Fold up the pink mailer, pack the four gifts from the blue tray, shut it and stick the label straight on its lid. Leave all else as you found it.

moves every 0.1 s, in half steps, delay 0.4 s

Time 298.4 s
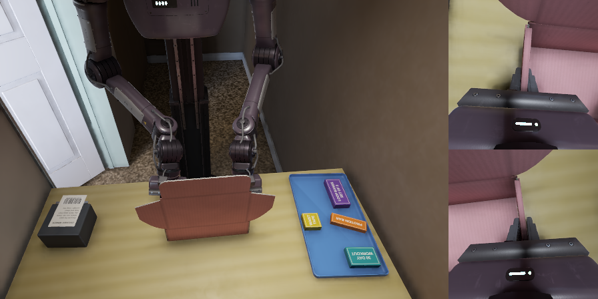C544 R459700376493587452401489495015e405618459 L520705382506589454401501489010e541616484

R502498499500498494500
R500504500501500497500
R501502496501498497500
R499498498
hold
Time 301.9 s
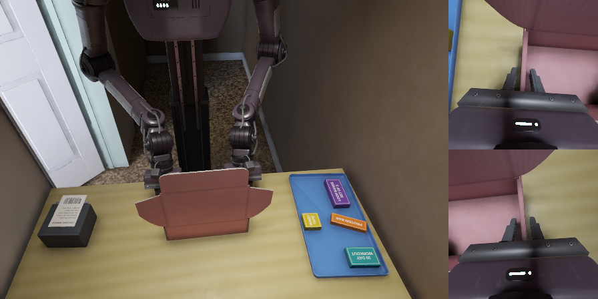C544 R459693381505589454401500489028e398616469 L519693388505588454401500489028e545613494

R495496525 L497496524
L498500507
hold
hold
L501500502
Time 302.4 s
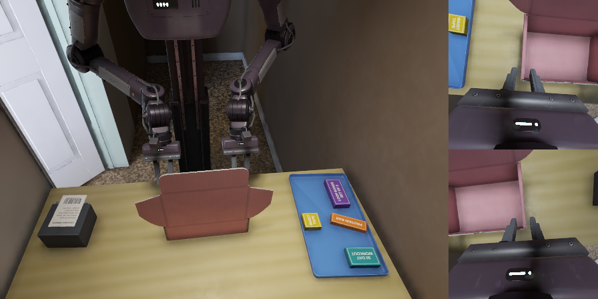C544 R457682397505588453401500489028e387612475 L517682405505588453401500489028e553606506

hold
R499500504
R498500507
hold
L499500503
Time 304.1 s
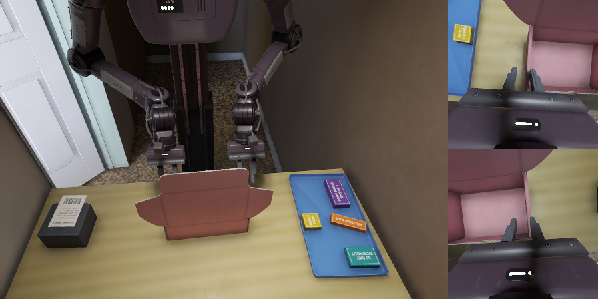C544 R463682388505588453401500489028e394612464 L523681395505588453401500489028e560605495

L493496511
hold
hold
hold
hold
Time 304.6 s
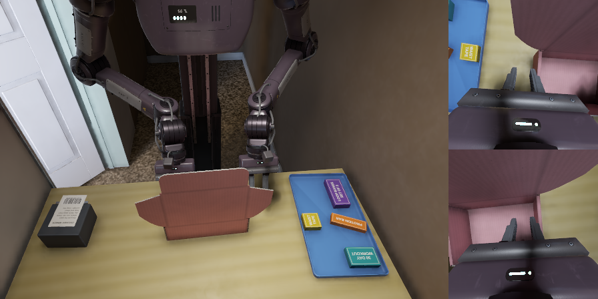C544 R469682378505588454401500489028e399611455 L530682385505588453401500489028e566605486

hold
hold
hold
R492490502500500500505 L505490503500494500537
R480482504500502500500 L514484504503488501500
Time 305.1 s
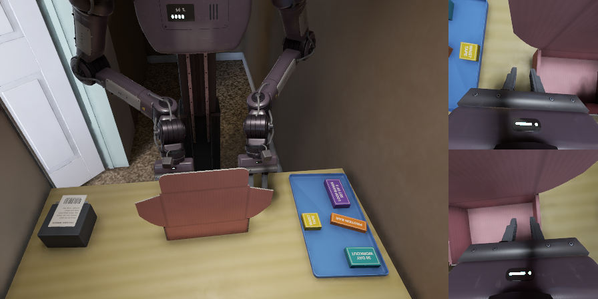C544 R469682378505588454401500489028e399612455 L530682384505588453401500489028e565605486

R453486511498506501500 L526488510503478503500
R426494519498508501500 L537496518504470505500
R413496524497508499500 L540498519504466505500
R409496525497508499500 L542500520504464505500
R411496524498508501500 L543500516504462505500
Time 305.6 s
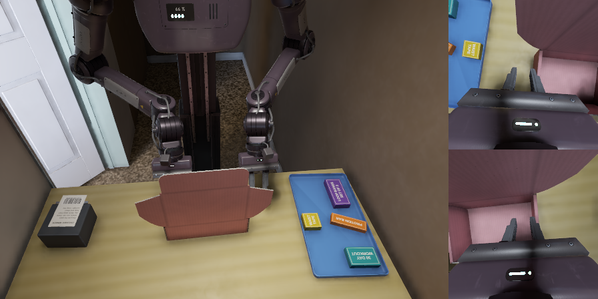C544 R467680379505588453401500490033e397611455 L531680385507589454401500485032e565605487

R412496522498510501500 L542502514506464506500
R414498521498510501500e442438510 L543502509506464506500
R420498519498508501500 L542504506504464505500
R440498515498506501500 L540506502504464505500
R463496510 L539506498506464504500
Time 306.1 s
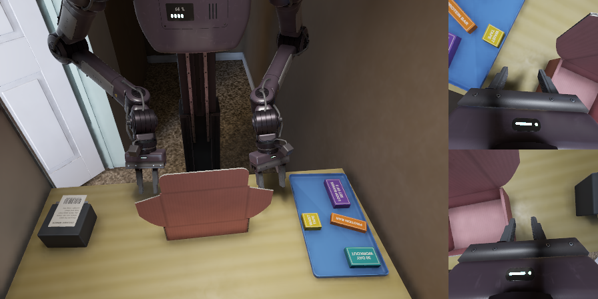C544 R444678385501587452400500497033e381598464 L542680390516591461411496454065e560604491

R483498505500502500500 L537508492506464504500
L538510488504464505500
L537510484504464507500
L536510480504464507500
L535510478506464504500
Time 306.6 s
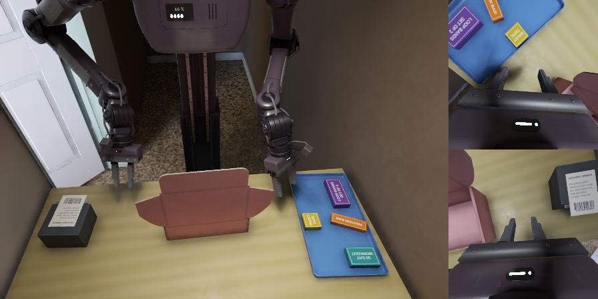C544 R426678390498587450400500504033e370584466 L553681390522594473433495426065e553607490

L533512477506464504500
L534512476504464505500
L533510479504466505500
L533510479504466505500
L531510479504466505500
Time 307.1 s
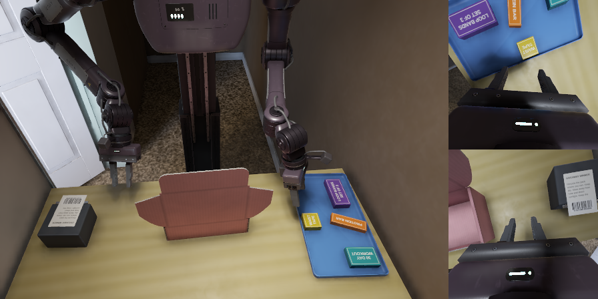C544 R425678390498587451400500504033e369583466 L563684385525596486463496407065e547614478

L524508484504474505500
L516504491503484503500
L508500498501492502500
hold
L499500503
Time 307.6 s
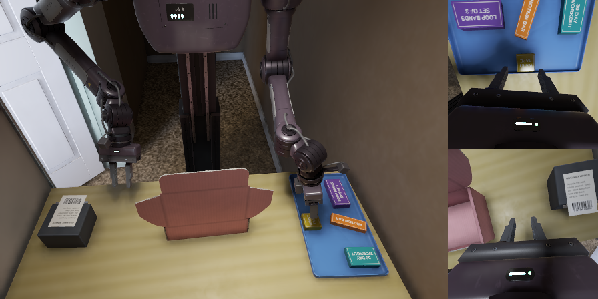C544 R425678389498587451400500504033e369583466 L572687378522597498496499400065e545618463

hold
hold
hold
L503498501
L504498501
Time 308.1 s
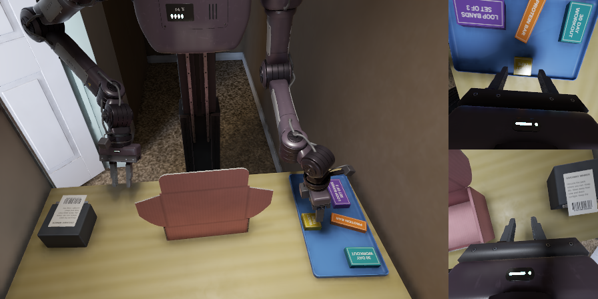C544 R425678390498587451400500504033e369583466 L574688377521598501504500400065e545618459

R501498502
L500500500
hold
hold
L501514504500500500503
L501530504
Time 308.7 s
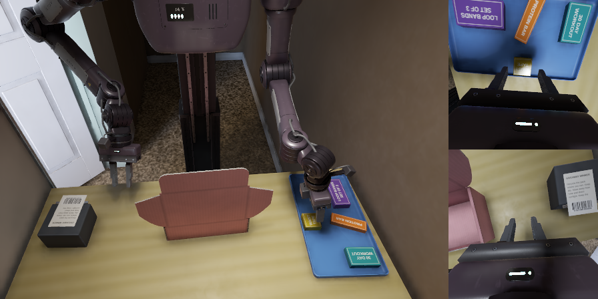C544 R425678390498587451400500504033e369583466 L574688376521598501504500400065e545618459

L501550502
L503562501
L501556502
L499540503499500498497
L501526502499500498496
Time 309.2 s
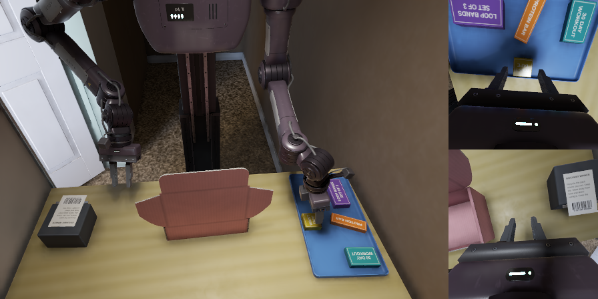C544 R425678390498587451400500504033e369583466 L574692376521598501504500400068e543618458

L501516504
hold
hold
L500498500500500500497
hold
